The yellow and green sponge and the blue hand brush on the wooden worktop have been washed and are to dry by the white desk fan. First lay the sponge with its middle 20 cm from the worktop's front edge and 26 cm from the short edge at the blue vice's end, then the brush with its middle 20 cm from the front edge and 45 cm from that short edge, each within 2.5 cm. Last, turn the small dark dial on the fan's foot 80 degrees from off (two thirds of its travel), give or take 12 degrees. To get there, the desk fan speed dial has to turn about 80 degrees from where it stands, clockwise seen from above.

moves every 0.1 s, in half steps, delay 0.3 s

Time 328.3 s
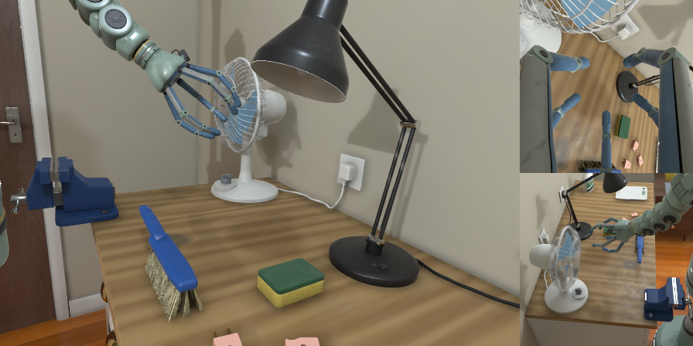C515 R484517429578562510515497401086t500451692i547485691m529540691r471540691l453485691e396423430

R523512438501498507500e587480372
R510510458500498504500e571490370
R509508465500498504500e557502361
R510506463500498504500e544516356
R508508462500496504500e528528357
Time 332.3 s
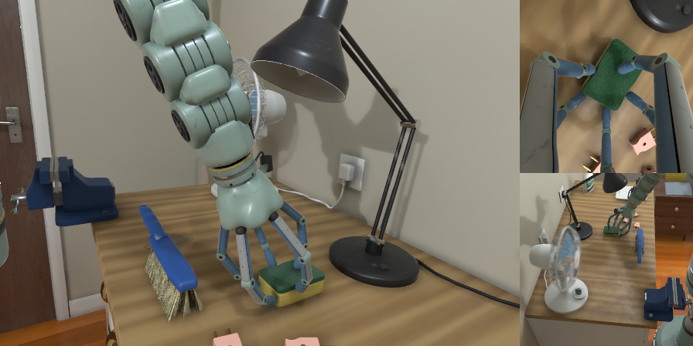C515 R514571358536590522526513404062t500464692i534489691m522530692r478530692l464488692e460454342

R493468495t500511498i491503498m491488497r508488497l514504497
R490448493i497501500m494492498r505493498l509503498
R488442493t500505500i501500502m497495500r503496500l505501500
R488452493t500503500i504499502m498497500r502498500l502501500
R494468493t500502500i504499502m498498500r501498500l502501500
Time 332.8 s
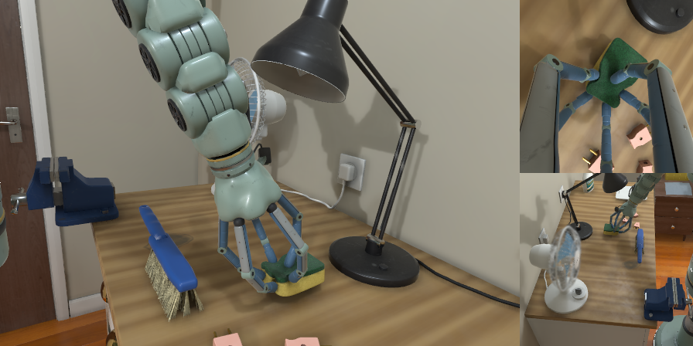C515 R513566357537590522526513404041t500473690i519494688m516522690r485521689l475492689e459450341

R495488496i504499501l502501500
Ri503499501m498498500r501498500l502501500
Rt500503500i503499501l502501500
Rt500502500r501498500l502501500
Rm498497499
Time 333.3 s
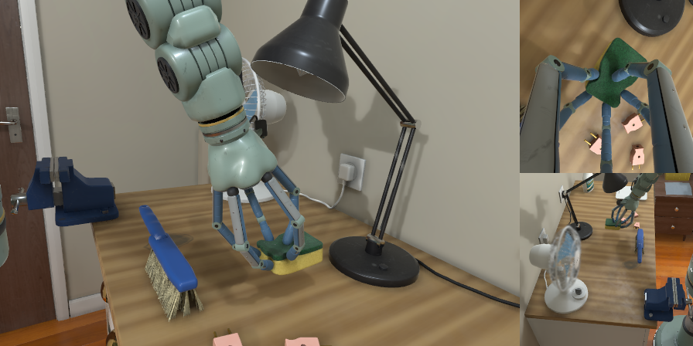C515 R511557356536590522526513404046t500471691i523492690m518524692r483524691l472491691e456440339

R498500504
R486500516500502500500i501500500l503501499
R472500534500504500500m498497499
R455500557500506500500
R441498574499508502500l503501499
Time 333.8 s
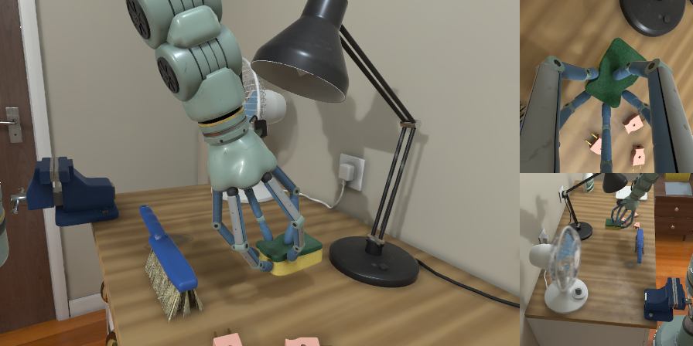C515 R510557357536590522526513404049t500470692i525492691m519526692r482525692l471491692e456440339

R430500585499508502500
R430500585499508502500
R430500585499508502500
R430502585499508502500
R429502587501508503500
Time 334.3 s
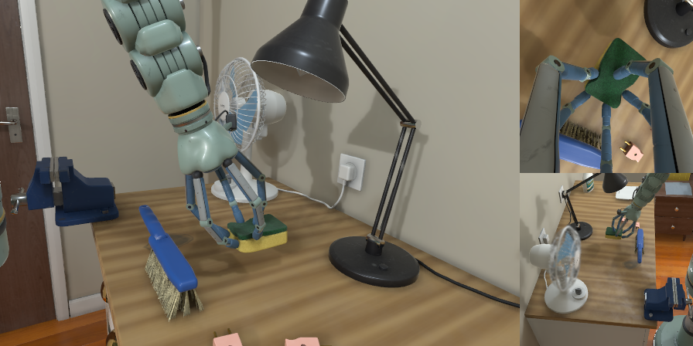C515 R495557376538590520519513403049t500470692i526492691m519526692r482525692l470490692e447438345

R430502585499510502500
R430502583499510502500
R429502587499508502500r502498499
R430502583500508500500
R430506585500508500500
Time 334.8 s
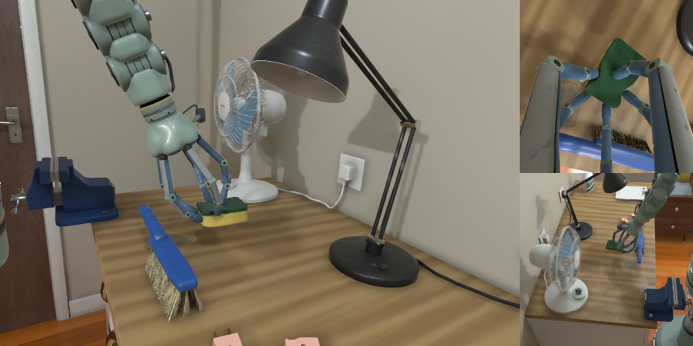C515 R478557397539590516511513401049t500470692i526492691m519526692r482525692l470490692e441443351

R433516582499510502500
R437528577499508502500
R460544550
R483556519e516506597
R497548503e521490595
